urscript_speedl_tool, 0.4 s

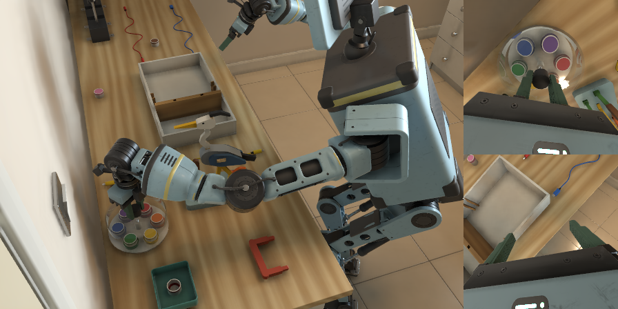R -20 908 1552, -55 82 18, 31 0 95, 110. L -271 992 790, 0 100 0, 55 0 84, 31. Base. Camera 1079, 0 70 71, 100 0 0

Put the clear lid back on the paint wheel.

speedl(in_tool([0.000, 0.000, 0.000, 0.00, 0.00, 0.00]), a=5) # right
rq_move(0) # right
speedl(in_tool([0.000, -0.002, 0.015, -0.01, 0.01, 0.00]), a=5) # left
rq_move(255) # left
set_base([0.000, 0.000, 0.000])
